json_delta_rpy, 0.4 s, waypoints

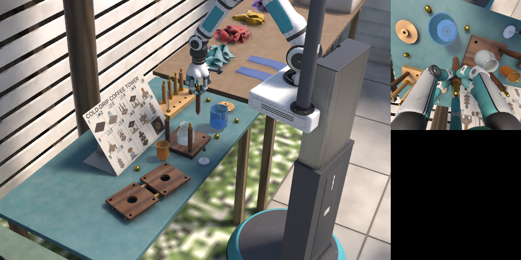R 508 113 216, 0 -1 -100, 47 88 0, 16, tips 0 -15 145, 15 -5 145, 9 13 146, -10 13 145, -15 -5 145. Base. Camera -779 1612 1438, 53 -61 -59, -75 -66 0

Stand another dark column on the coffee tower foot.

{"arm": {"position": {"x": -69.6, "y": 45.9, "z": -21.5}, "rotation": {"roll": 0.2, "pitch": 0.3, "yaw": 0.0}, "grip": 0.00, "thumb": {"thumb_x": 0.0, "thumb_y": 17.5, "thumb_z": -11.6}, "index": {"index_x": -25.8, "index_y": 8.7, "index_z": -18.0}, "middle": {"middle_x": -16.3, "middle_y": -22.3, "middle_z": -18.9}, "ring": {"ring_x": 15.7, "ring_y": -20.7, "ring_z": -18.1}, "little": {"little_x": 25.1, "little_y": 8.6, "little_z": -18.2}}}
